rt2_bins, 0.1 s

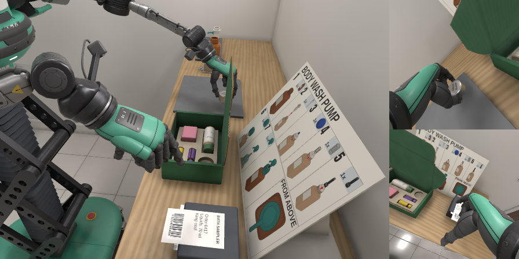R 503 -266 188, -1 24 -97, 100 0 -1, 72, tips 15 -12 123, 15 105 124, 6 44 75, -10 40 66, -21 39 60. L 651 229 67, 12 -3 -99, -97 22 -13, 22, tips 15 -20 124, 14 -72 125, 6 -44 67, -9 -40 59, -21 -39 54. Base. Camera 611 -642 535, -6 81 -59, 99 10 4

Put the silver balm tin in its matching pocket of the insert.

0 128 128 128 128 128 128 65 128 128 128 128 128 128 128 128 128 128 128 128 128 128 128 118 124 141 128 127 131 235 128 128 128 128 128 128 128 128 127 128 127 127 128 128 128 128 128 128
